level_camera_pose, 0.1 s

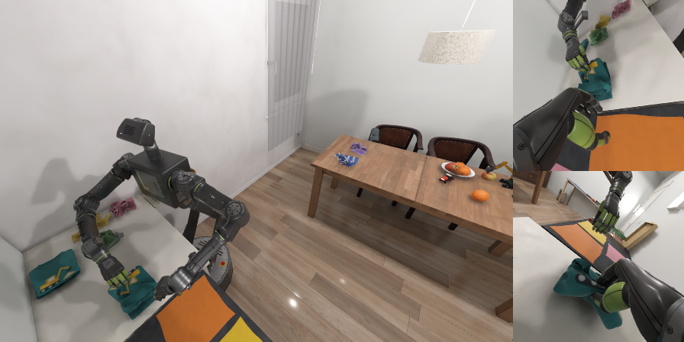R -649 928 448, 23 96 -16, 78 -28 -56, 0, tips 16 39 123, 21 55 125, 4 54 125, -13 50 122, -28 50 109. L -386 884 372, -1 100 0, 97 1 -26, 41, tips 15 -19 124, 21 -75 126, 4 -75 125, -13 -76 121, -28 -77 109. Base. Camera 1774, -2 58 81, 100 4 0
R338732362523596484578472444000t500500500i500500500m500500500r500500500l500500500 L403721343499600500597501474041t500500500i500500500m500500500r500500500l500500500 B500500500

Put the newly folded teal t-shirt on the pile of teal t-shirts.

R338726361520597486579476443000t503525488i499484493m500494497
